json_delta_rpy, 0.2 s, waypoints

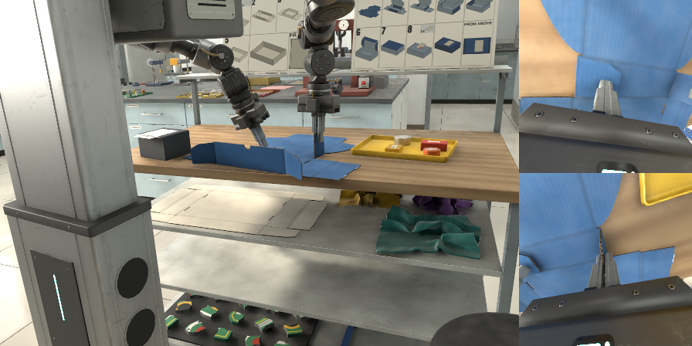R 605 -98 58, -7 0 -100, -6 -100 0, 2. L 611 89 23, 23 -32 -92, -14 -95 29, 0. Base. Camera -507 -583 331, 81 50 -29, 51 -86 -5

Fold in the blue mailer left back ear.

{"right": {"position": {"x": 2.8, "y": 0.7, "z": -3.2}, "rotation": {"roll": 0.3, "pitch": 0.1, "yaw": -0.1}, "grip": 0.01}, "left": {"position": {"x": 1.6, "y": 0.5, "z": -5.5}, "rotation": {"roll": 0.4, "pitch": 0.0, "yaw": 0.1}}}
